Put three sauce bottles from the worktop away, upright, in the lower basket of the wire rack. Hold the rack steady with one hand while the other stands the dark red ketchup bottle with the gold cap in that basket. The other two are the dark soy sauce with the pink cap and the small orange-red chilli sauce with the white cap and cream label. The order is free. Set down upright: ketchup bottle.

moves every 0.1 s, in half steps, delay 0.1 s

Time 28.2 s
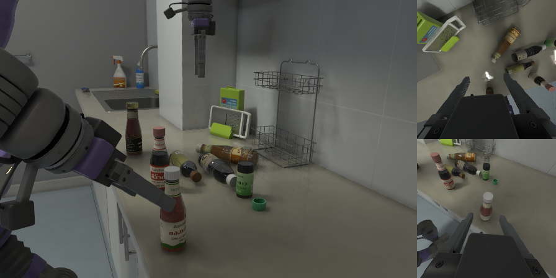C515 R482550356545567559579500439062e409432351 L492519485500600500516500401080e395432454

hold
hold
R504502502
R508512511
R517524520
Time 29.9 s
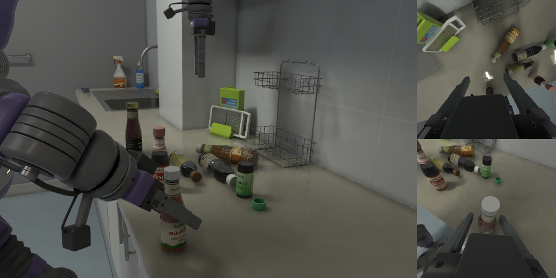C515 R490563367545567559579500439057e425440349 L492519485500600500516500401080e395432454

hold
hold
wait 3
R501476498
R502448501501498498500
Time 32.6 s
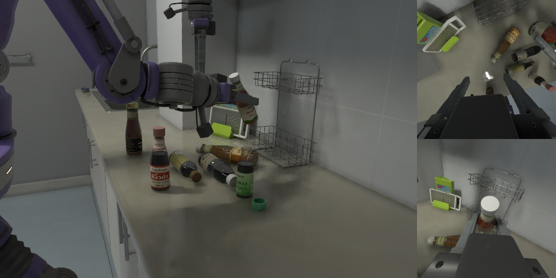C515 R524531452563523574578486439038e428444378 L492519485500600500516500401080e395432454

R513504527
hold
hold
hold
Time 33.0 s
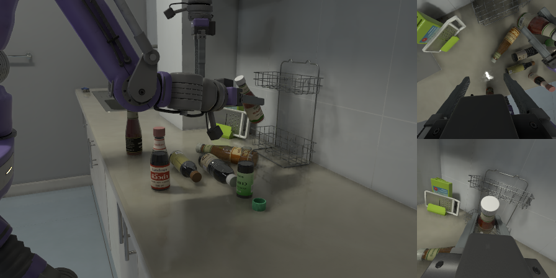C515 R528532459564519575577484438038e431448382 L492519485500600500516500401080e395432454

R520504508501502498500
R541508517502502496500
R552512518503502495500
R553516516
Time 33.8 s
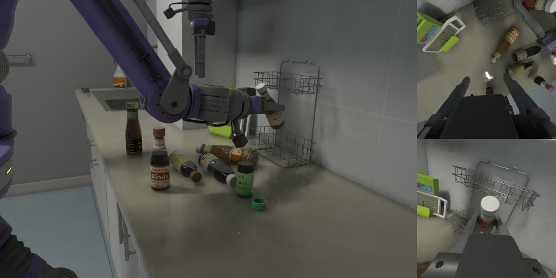C515 R544538464565517574576482437038e440459386 L492519485500600500516500401080e395432454

R537542508491502513500
R531544505488504519500
R526540502486504522500
R521532499487504525500
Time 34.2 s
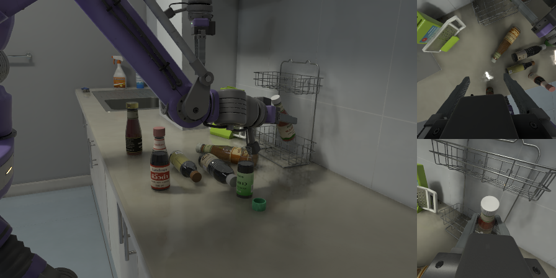C515 R552547466564528571576486437038e444465388 L492519485500600500516500401080e395432454

R517526498486506527500
R513522496484506526500
R512520495485506524500
R510516494486504522500
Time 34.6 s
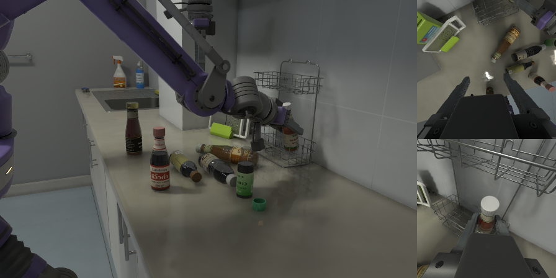C515 R556553466559547565576493436038e445466388 L492519485500600500516500401080e395432454

R508512493488504519500
R505512494490504515500
R505510496491504513500
R504510497493502510500
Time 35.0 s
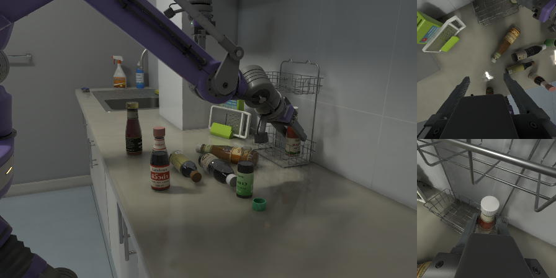C515 R558557464553561559575498433038e445468389 L492519485500600500516500401080e395432454

R504510497495500506500
R501510498497500505500
R501506498
hold
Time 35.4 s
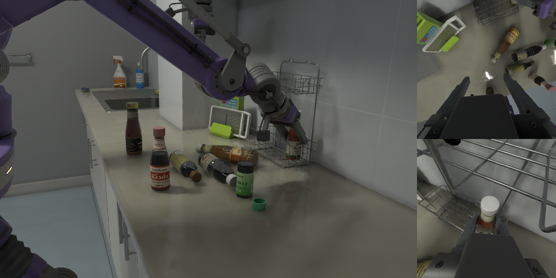C515 R559559464550567555574500433038e446470389 L492519485500600500516500401080e395432454

hold
hold
R500502500500500500511
hold
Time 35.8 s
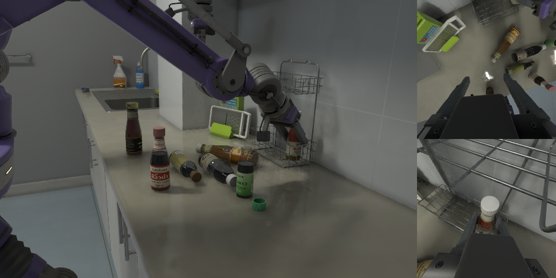C515 R559559464550567555574500433038e446470389 L492519485500600500516500401080e395432454

hold
hold
hold
hold
R492484494 L488504480501498494500
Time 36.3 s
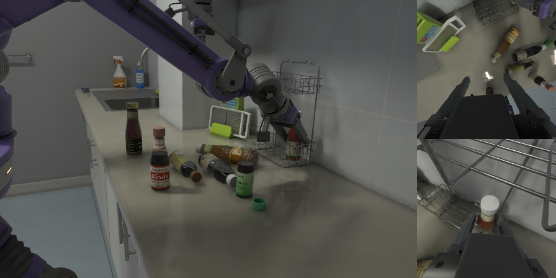C515 R559559464550567555574500433049e446470389 L492519485500600500516500401080e395432454

R485466485 L476510456503494486500
R480456478498498499500 L463514431505492478500
R480452474 L456518416505490473500
R483448468497496492500 L452522410506490471500
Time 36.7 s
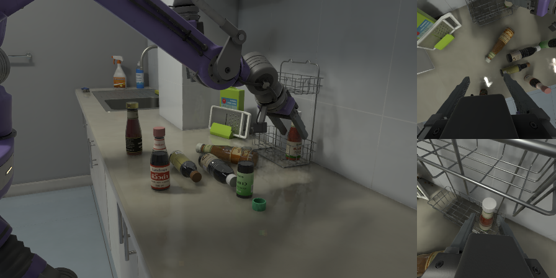C515 R556552461550567555575499433049e444464387 L486521474512599503521500402080e385429451

R484444462494492486500 L451522407507490470497
R488446458491488478500 L451522407508488471500
R493452458490486472503 L451522407508488471493
R497458462486486470500 L453524408508490471500
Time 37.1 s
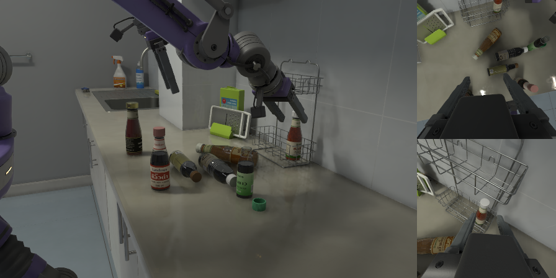C515 R552541452554563555578487439049e437454382 L476526454533594511529501404073e363426448

R501460464484486469504 L456526407508488471495
R500462469484486469500 L458528406509488473500
R500464470484486469503 L463532406509486473500
R501464471482488470500 L469538407511486474500
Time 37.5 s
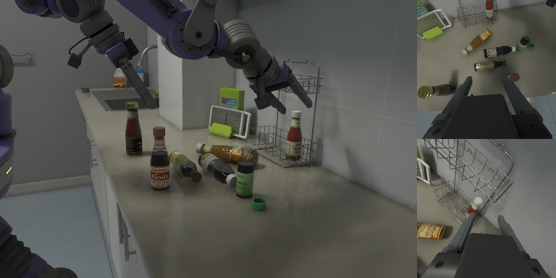C515 R552532445562556555578462450057e432447378 L466532434551584521537501407068e355426455

R503464472482488470500 L477542409511484474500
R502466474482488470500 L490546416509484478500
R501466476482490470503 L500550430507484481497
R502464479480492469500 L512548459506488488500
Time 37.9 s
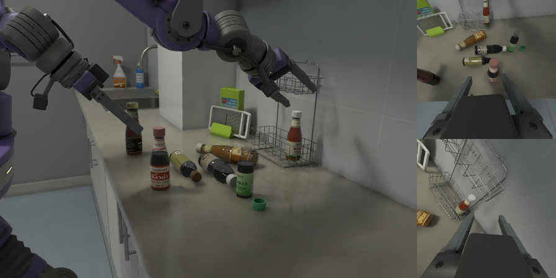C515 R552525439569550553571440464060e427443375 L462541416562570534547500412068e377427448

R502464479479492471500 L520542488503494495500
R502466479479492471500 L515524501
R502466479479492471500 L505508503
R502466479477494470500
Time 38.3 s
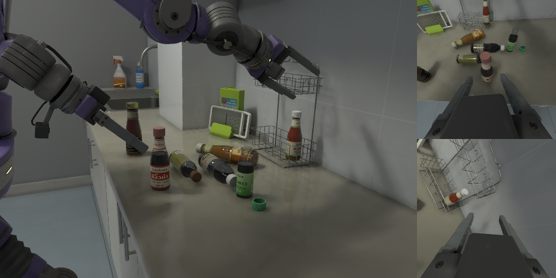C515 R553517434576542550558421479060e423440373 L465548413564567538551500414065e391431433

R502466479476494472500
R504466479476494472500
R504466479475496474500
R503470481477496475500
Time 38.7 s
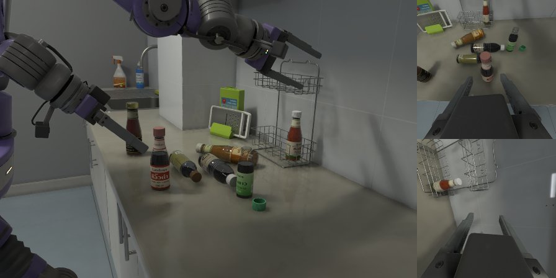C515 R553510430581534547540409497060e420437371 L465548413564567538551500414065e391431433

R502472483480498478500
R501478485484498483500
R500482491487498486500
R500490496493500492500
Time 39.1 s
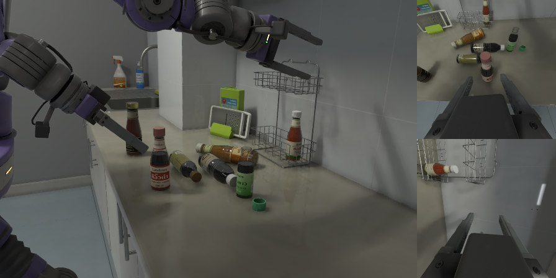C515 R554504426585529544527404511060e417436370 L465548413564567538551500414065e391431433

hold
hold
L512512506
L525524513503498499500
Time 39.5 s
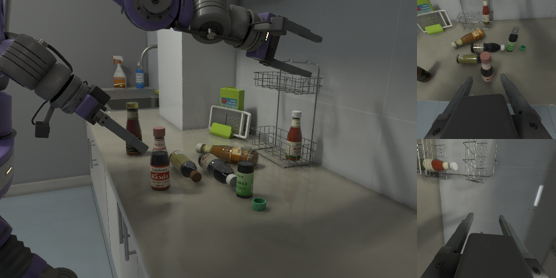C515 R553503426586527544524404513060e416435370 L465548413564567538551500414065e391431433

L534532517
L536536521500500500500
L534538522
R500500500 L530534520
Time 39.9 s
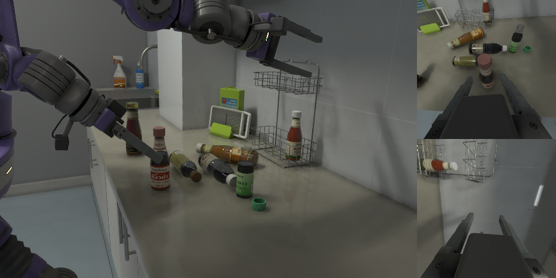C515 R554503426586528544525404512060e416436370 L472555417564567539552500414065e399435429

L525526513
L518518509
L509510505
hold
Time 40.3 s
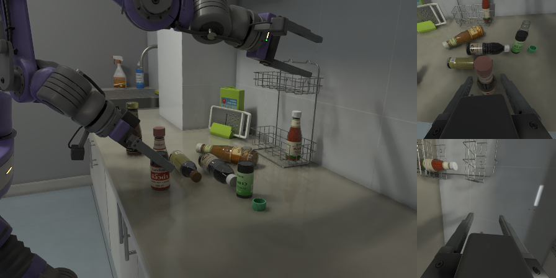C515 R554504426586528544525404512060e416436370 L477561419564567538551500414065e405439427

hold
L500498500500500500466
hold
hold
hold
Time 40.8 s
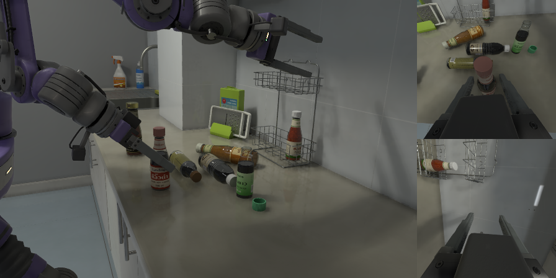C515 R554504426586527544525404512060e416436370 L477561420564567538551500414052e406440427

hold
hold
hold
hold
L499478502
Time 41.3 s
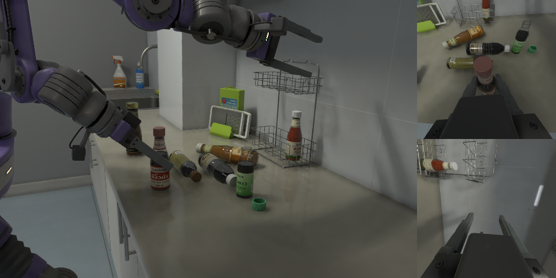C515 R554504426586527544525404512060e416436370 L477561420564567538551500414041e406440427

L499452502
L506422505501500498500
L516404513503500495500
L536406530506500488500
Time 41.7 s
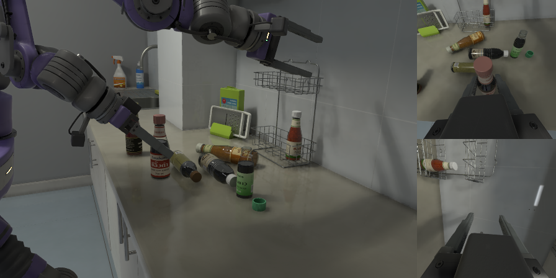C515 R554504426586527544525404512060e416436370 L478551420564567539552500414041e397434433

L558420548509500482500
L571442566512500477500
L576460580514500473500
L577474585517500473500
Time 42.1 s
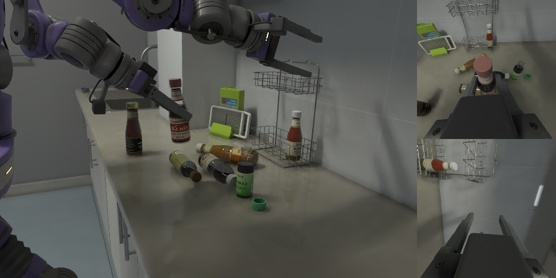C515 R554503426586527544524404512060e416436370 L489534430570557542552499414041e388429441

L577484587517498473500
L577492587516498470500
L576496584514496469500
L571500580513496471500
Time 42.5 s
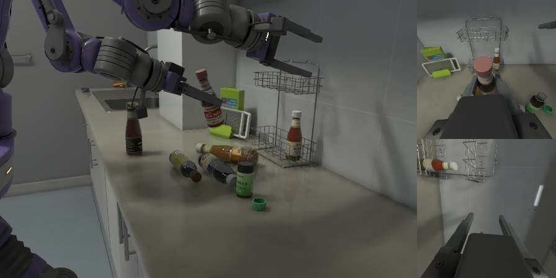C515 R554503426586528544525404512060e416436370 L506530448580536548552498415041e399434441

L567502571514496473500
L554502557511496479500
L539502543508496484500
L519502524505498491500
